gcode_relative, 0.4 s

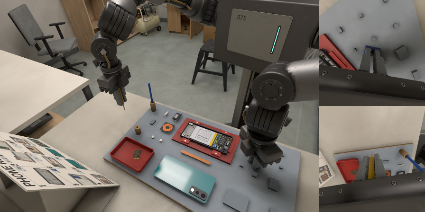R 636 -207 139, 0 0 -100, -94 -35 0, 14. L 467 230 30, -9 5 -99, 47 88 0, 9. Camera 849 308 552, -45 -61 -65, -74 66 -10

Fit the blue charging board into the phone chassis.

T1 G91 G1 X0.0 Y0.0 Z0.0 A0.0 B0.0 C0.0 S0.0
T2 G91 G1 X0.3 Y-0.2 Z8.7 A0.0 B0.0 C0.0 S0.0
